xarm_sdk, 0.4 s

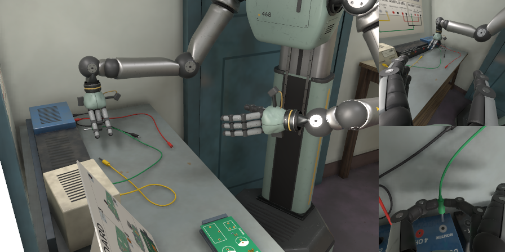R 594 -457 39, 8 14 -99, 41 90 16, 6, tips 0 -15 128, 23 103 129, 0 10 129, -23 101 130. L 463 66 208, 15 -97 -17, -99 -15 0, 126, tips 0 76 145, 23 -74 147, 0 -74 147, -23 -74 147. Base. Camera 1330 614 691, -68 -58 -45, -65 76 0
right.set_servo_cartesian([594.4, -456.7, 38.7, 171.0, 0.9, 155.3])
right.set_gripper_position(44)
right.move_thumb(0.0, -14.5, 127.5)
right.move_index(23.0, 102.6, 129.2)
right.move_middle(0.0, 9.7, 129.1)
right.move_ring(-23.0, 101.2, 130.5)
left.set_servo_cartesian([462.8, 65.9, 207.6, -178.8, -80.1, -82.5])
left.set_gripper_position(850)
left.move_thumb(0.0, 75.7, 144.9)
left.move_index(23.0, -74.1, 146.5)
left.move_middle(0.0, -74.1, 146.5)
left.move_ring(-23.0, -74.1, 146.5)
base.move(0.0, 0.0, 0.0)

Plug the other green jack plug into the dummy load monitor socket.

right.set_servo_cartesian([598.7, -458.3, 38.6, 171.0, 0.9, 155.3])
right.set_gripper_position(0)
right.move_thumb(0.0, 0.9, 117.3)
right.move_index(23.0, 102.6, 129.3)
right.move_middle(0.0, -13.9, 112.0)
right.move_ring(-23.0, 102.7, 128.2)
left.set_servo_cartesian([462.9, 65.8, 207.5, -179.2, -80.2, -82.1])
base.move(0.2, 0.1, 0.0)
